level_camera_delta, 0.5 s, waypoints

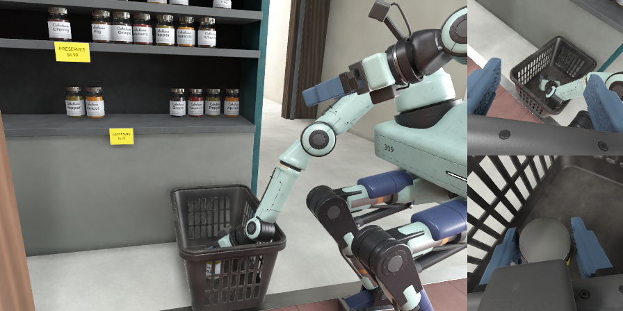R -46 617 922, -63 63 46, 59 0 81, 58. L 170 63 595, -66 44 61, 66 -5 75, 94. Camera 724, 1 30 95, 100 -4 0

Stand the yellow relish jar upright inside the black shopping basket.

R500500501500501500530 L500499500
